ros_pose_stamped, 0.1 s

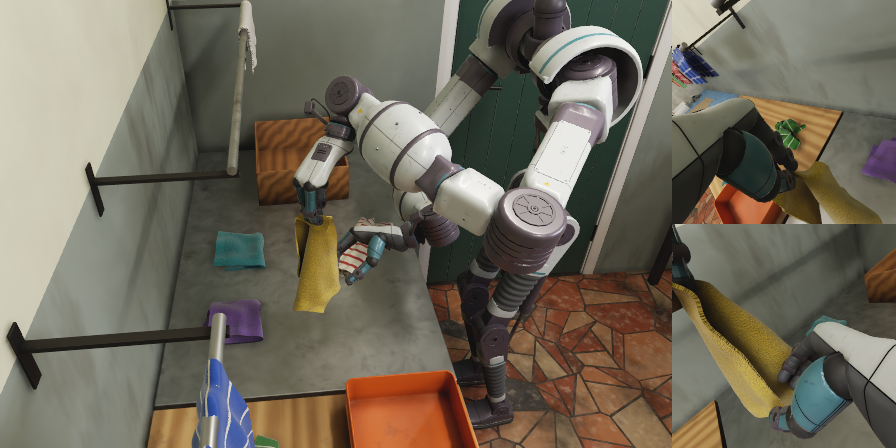R 557 323 990, 67 52 -53, 62 -79 0, 36, tips 21 30 153, 30 86 154, 6 86 155. L 621 347 1182, 2 5 -100, -56 -83 -5, 0, tips 21 -44 154, 34 -62 155, 6 -64 154. Base. Camera 666 1351 1913, -7 -79 -60, -100 10 -1
right_pose: {position: {x: 0.5568, y: 0.3232, z: 0.9900}, orientation: {x: -0.827, y: -0.285, z: -0.459, w: 0.157}}
right_gripper: {position: 0.0358}
right_thumb: {thumb_x: 0.0213, thumb_y: 0.0298, thumb_z: 0.1532}
right_index: {index_x: 0.0299, index_y: 0.0861, index_z: 0.1542}
right_middle: {middle_x: 0.0058, middle_y: 0.0860, middle_z: 0.1546}
left_pose: {position: {x: 0.6213, y: 0.3469, z: 1.1816}, orientation: {x: -0.956, y: 0.293, z: -0.004, w: 0.025}}
left_gripper: {position: 0.0000}
left_thumb: {thumb_x: 0.0213, thumb_y: -0.0436, thumb_z: 0.1538}
left_index: {index_x: 0.0335, index_y: -0.0623, index_z: 0.1550}
left_middle: {middle_x: 0.0061, middle_y: -0.0636, middle_z: 0.1539}
base: {forward: 0.0000, left: 0.0000, turn_left: 0.000}

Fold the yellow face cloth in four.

right_pose: {position: {x: 0.5649, y: 0.3348, z: 0.9859}, orientation: {x: -0.827, y: -0.283, z: -0.460, w: 0.155}}
right_gripper: {position: 0.0355}
right_thumb: {thumb_x: 0.0216, thumb_y: 0.0301, thumb_z: 0.1533}
right_index: {index_x: 0.0299, index_y: 0.0860, index_z: 0.1542}
left_pose: {position: {x: 0.6211, y: 0.3470, z: 1.1815}, orientation: {x: -0.956, y: 0.293, z: -0.004, w: 0.024}}
left_thumb: {thumb_x: 0.0238, thumb_y: -0.0713, thumb_z: 0.1435}
left_index: {index_x: 0.0289, index_y: -0.0445, index_z: 0.1472}
left_middle: {middle_x: 0.0066, middle_y: -0.0563, middle_z: 0.1501}
base: {forward: 0.0001, left: 0.0000, turn_left: 0.000}
